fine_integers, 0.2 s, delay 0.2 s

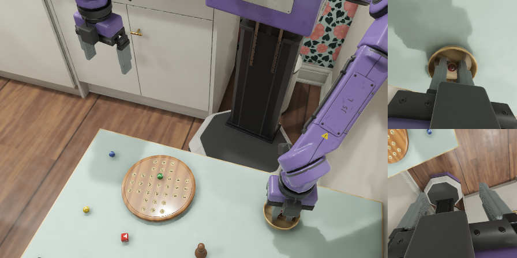R 534 -214 220, 0 0 -100, 0 -100 0, 94. L 599 282 20, 0 0 -100, 36 -93 0, 22. Camera 1007 275 778, -55 -30 -78, -48 88 0
53353,-21353,22016,-31414,7,2,9400,59857,28216,1988,-30868,-5774,20,2174

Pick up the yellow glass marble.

53920,-21142,21711,-31406,8,-301,5400,59954,28079,2664,-30997,-5546,-32,2174
